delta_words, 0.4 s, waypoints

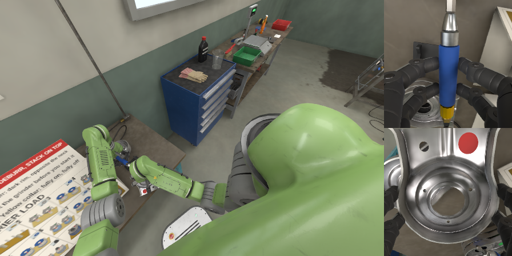R -258 749 227, -25 96 15, -88 -16 -45, 110, tips 19 -63 147, 18 63 147, -18 63 148, -18 -63 147. L -402 714 310, 0 100 0, -50 0 -87, 16, tips 19 16 146, 18 -16 146, -18 -16 146, -18 16 146. Base. Camera 850, 0 80 60, 100 0 0

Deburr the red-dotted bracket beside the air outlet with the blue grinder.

R right 67 down 5 away 22 tipnear 1 ccw 5 tipright 3 close 15t499517501i501469502m501468502r501536501 L up 1 tipaway 0 close 15t500471484i501540475m501544470r501458473 B500500500
